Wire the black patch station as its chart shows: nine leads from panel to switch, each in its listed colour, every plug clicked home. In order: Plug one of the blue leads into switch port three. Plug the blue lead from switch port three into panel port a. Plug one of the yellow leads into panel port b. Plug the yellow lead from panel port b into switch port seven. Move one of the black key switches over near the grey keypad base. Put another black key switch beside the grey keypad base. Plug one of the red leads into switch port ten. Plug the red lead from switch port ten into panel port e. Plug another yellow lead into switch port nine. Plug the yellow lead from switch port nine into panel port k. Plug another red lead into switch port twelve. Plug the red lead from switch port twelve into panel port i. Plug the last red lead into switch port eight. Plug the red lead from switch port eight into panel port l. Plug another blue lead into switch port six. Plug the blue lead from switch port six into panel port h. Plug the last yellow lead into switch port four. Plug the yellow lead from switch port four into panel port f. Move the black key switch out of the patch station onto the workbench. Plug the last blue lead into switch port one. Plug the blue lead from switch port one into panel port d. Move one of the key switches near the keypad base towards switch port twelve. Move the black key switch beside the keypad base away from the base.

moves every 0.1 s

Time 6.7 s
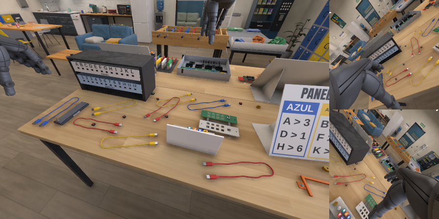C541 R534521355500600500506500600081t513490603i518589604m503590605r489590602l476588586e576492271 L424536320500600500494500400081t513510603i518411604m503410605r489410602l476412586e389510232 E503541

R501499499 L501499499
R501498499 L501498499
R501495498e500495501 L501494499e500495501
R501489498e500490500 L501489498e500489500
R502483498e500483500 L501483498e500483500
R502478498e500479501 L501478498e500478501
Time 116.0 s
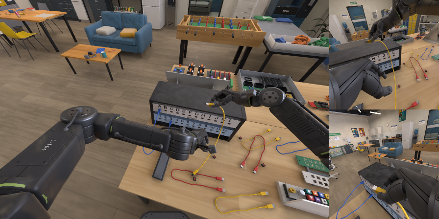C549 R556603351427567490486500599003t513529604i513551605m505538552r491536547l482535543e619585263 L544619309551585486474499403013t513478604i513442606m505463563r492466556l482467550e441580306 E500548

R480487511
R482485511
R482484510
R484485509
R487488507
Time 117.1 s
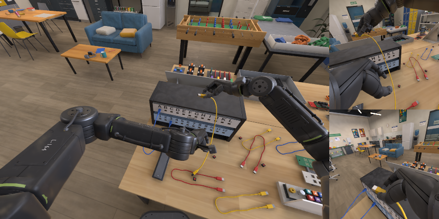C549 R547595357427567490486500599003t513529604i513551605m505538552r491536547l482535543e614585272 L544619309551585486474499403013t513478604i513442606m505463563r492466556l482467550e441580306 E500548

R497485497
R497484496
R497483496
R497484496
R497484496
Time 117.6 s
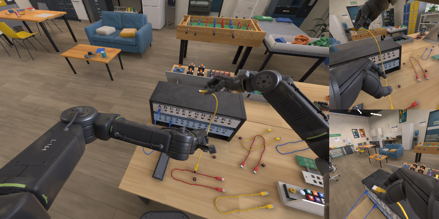C549 R546589356427567490486500599003t513529604i513551605m505538552r491536547l482535543e614583273 L544619309551585486474499403013t513478604i513442606m505463563r492466556l482467550e441580306 E500548

R497484496
R496484497
R497485497
R497489497
hold
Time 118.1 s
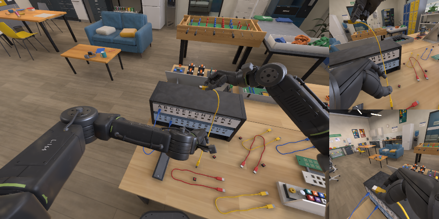C549 R546583355427567490486500599003t513529604i513551605m505538552r491536547l482535543e615581274 L544619309551585486474499403013t513478604i513442606m505463563r492466556l482467550e441580306 E500548

hold
R499499499
hold
hold
R505507496
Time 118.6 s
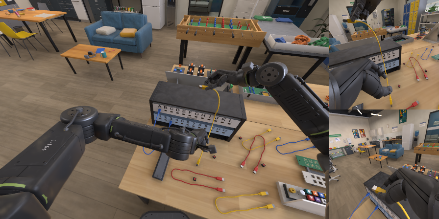C549 R546583355427567490486500599003t513529604i513551605m505538552r491536547l482535543e615581274 L544619309551585486474499403013t513478604i513442606m505463563r492466556l482467550e441580306 E500548

R512515494
R520522492
R524526491t500511496
R525528490e511500479
R524529490
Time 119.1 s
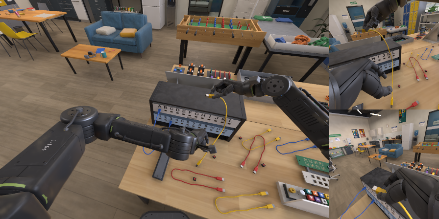C549 R555593352426567490486500599003t513529604i513551605m505538552r491536547l482535543e618582267 L544619309551585486474499403013t513478604i513442606m505463563r492466556l482467550e441580306 E500548

R523530489
R523530489
R523530489
R523530489
R522530488
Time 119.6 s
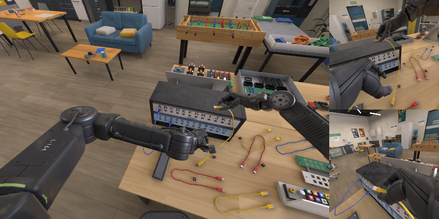C549 R566607348426567490486500599003t513529604i513551605m505538552r491536547l482535543e622583258 L544619309551585486474499403013t513478604i513442606m505463563r492466556l482467550e441580306 E500548

R522530488
R522529488
R521528489
R517524490
R513520492
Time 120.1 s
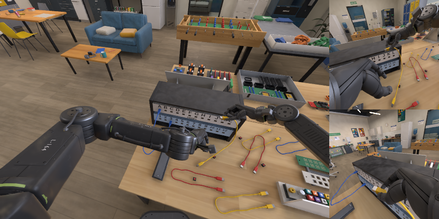C549 R575619343426567490486500599003t512529604i513551605m505538552r491536547l482535543e623585252 L544619309551585486474499403013t513478604i513442606m505463563r492466556l482467550e440580306 E500548

R508512495
hold
hold
hold
L498511499501498500500t500503501i500497500
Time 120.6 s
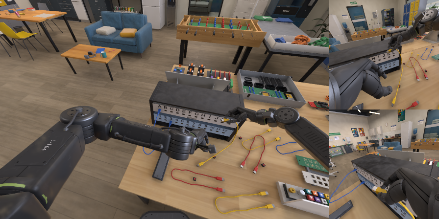C549 R577622343427567490486500599003t512529604i513551605m505538552r491536547l482535543e623586251 L544619309551585486474499403013t513478604i513442606m505463563r492466556l482467550e441580306 E500548

L497525499501494500500
L496540499500490500500t500503500i500497500e504527488
L495550499500487500500e506533484
Rt502511497 L495559499500485500500e508538480
L494566499500483500500e510542475
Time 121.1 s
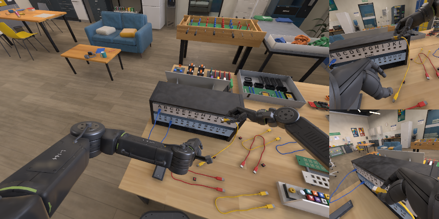C549 R577622343427567490486500599003t513529604i513551605m505538552r491536547l482535543e623586251 L543639310553585495491499400018t512482604i513439606m505463563r492466556l482467550e442592301 E500548

L494568498501483500500e512540473
L494565498501484500500i500501499e514536472
L495557498501486500500e514530474
L496549499500487500500e514525477
L496540499500489500500e513520481
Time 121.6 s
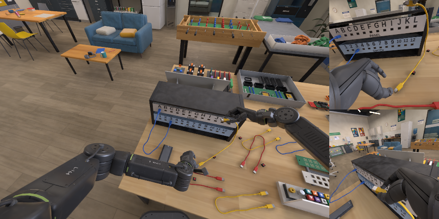C549 R577622343427567490486500599003t513529604i513551605m505538552r491536547l482535543e622586251 L541665310553585507513500401018t512482604i513440605m505463563r492466556l482467550e448607290 E500548

L497532499500491500500e512515484
L497520499
hold
hold
hold
hold
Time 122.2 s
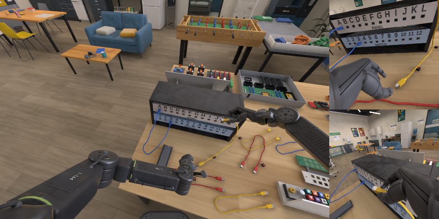C549 R577622343427567490486500599003t513529604i513551605m505538552r491536547l482535543e622586251 L540672310552585510519500402018t512482604i513440605m505463563r492466556l482467550e450611285 E500548

L508506500500497500500
L517512502500494500500
L524518503501493500500
L524520503501493500500e536512477
L517520501e528512477
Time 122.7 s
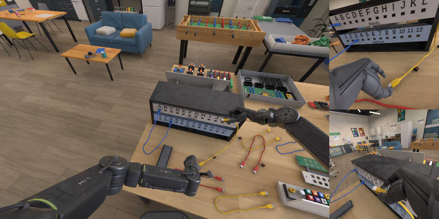C549 R577622343427567490486500599003t513529604i513551605m505538552r491536547l482535543e622586251 L547678312551585514526500403018t512482604i513440605m505463563r492466556l482467550e461614280 E500548

Rt502511496 L508517500500497500500e518510481
L502511499
hold
hold
Lt500498500i499501500
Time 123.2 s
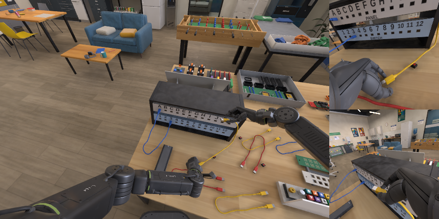C549 R577621343427567490486500599003t513529604i513551605m505538552r491536547l482535543e622586251 L550682312551585515529500404018t512482604i513440605m505463563r492466556l482467550e465617275 E500548

L499499499t500496500i499503500
Lt500496500i500503500
Lt500496500i500504500
Lt500496500i500504500
Lt500496500i500504500
